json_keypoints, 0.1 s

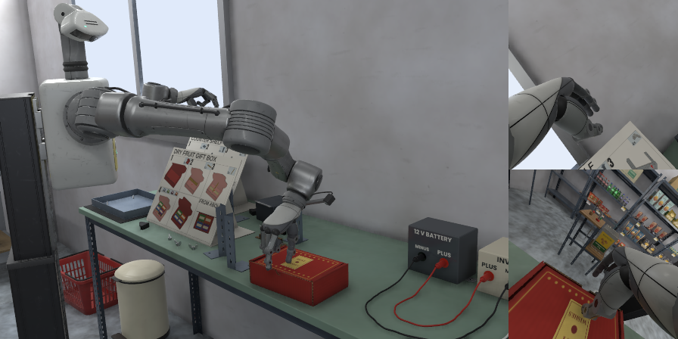R 484 -363 88, -11 -5 -99, -90 -42 12, 40, tips 12 12 134, 16 90 136, 7 47 81, -11 43 71. L 538 430 393, 64 0 -77, -77 0 -64, 24, tips 15 -31 135, 25 -71 135, 7 -71 135, -11 -43 71. Base. Camera 19 -1554 613, 32 92 -22, 94 -33 -5
{"right": {"points": [496.7, -357.0, 206.7, 511.0, -350.4, 84.0, 456.9, -375.4, 91.1], "thumb": [12.3, 12.2, 133.7], "index": [16.3, 89.9, 135.7], "middle": [6.7, 46.9, 80.6], "ring": [-10.6, 43.3, 71.3]}, "left": {"points": [461.7, 430.1, 485.0, 521.6, 429.9, 378.7, 555.3, 429.9, 406.7], "thumb": [15.3, -30.8, 134.6], "index": [25.3, -71.0, 135.2], "middle": [7.0, -70.7, 135.3], "ring": [-10.8, -43.5, 70.9]}, "base": [0.0, 0.0, 0.000]}

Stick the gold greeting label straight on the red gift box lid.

{"right": {"points": [491.7, -345.8, 205.1, 506.0, -339.2, 82.4, 451.3, -364.5, 89.6], "thumb": [11.9, 12.2, 134.4], "index": [16.4, 90.1, 135.7], "middle": [6.6, 46.9, 80.7], "ring": [-10.5, 43.3, 71.4]}, "left": {"points": [461.0, 430.5, 485.1, 520.9, 430.2, 378.8, 554.6, 430.2, 406.9], "thumb": [15.3, -31.1, 134.5], "ring": [-10.9, -43.9, 70.4]}, "base": [0.0, 0.1, 0.000]}
